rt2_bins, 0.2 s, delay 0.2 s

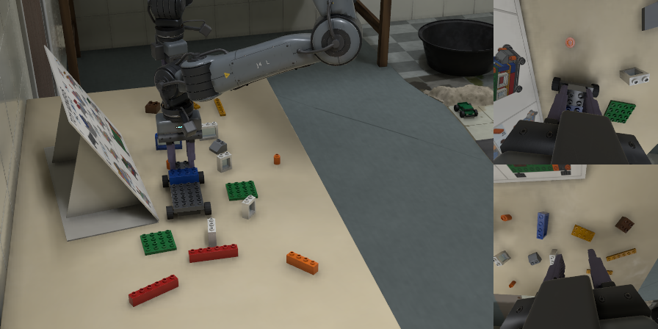R 170 -140 127, 0 0 -100, 0 -100 0, 45. L 261 112 51, 0 0 -100, -95 30 0, 30. Base. Camera 806 1546 925, -38 -78 -50, -89 45 -3

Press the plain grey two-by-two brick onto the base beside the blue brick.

0 128 128 128 128 128 128 134 128 128 129 128 128 128 132 128 128 128
